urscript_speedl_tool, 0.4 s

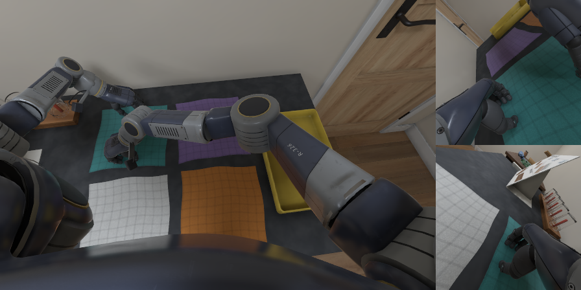R -314 637 250, -1 100 1, -100 -1 -9, 36, tips 15 21 124, 21 72 125, 4 72 125, -13 71 122, -27 73 109. L -331 637 441, 1 100 1, -100 1 -9, 35, tips 15 -21 124, 21 -71 125, 4 -72 125, -13 -72 121, -28 -74 109. Base. Head 6 64. Camera 652, 0 90 43, 100 0 0

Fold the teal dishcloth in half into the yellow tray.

speedl(in_tool([0.000, 0.000, 0.000, 0.00, 0.00, 0.00]), a=5) # right
rq_move(239) # right
set_thumb([0.001, 0.039, -0.010]) # right
set_index([0.000, -0.022, -0.005]) # right
set_middle([0.000, -0.013, -0.003]) # right
set_ring([0.000, -0.010, 0.000]) # right
set_little([0.000, -0.009, 0.000]) # right
speedl(in_tool([0.000, 0.001, 0.001, 0.01, 0.01, 0.00]), a=5) # left
rq_move(237) # left
set_thumb([0.002, -0.037, -0.008]) # left
set_index([-0.003, 0.019, -0.004]) # left
set_middle([0.000, 0.010, -0.004]) # left
set_ring([0.000, 0.010, 0.000]) # left
set_little([0.000, 0.009, 0.000]) # left
set_base([0.000, 0.000, 0.000])
set_head([0.00, 0.00])
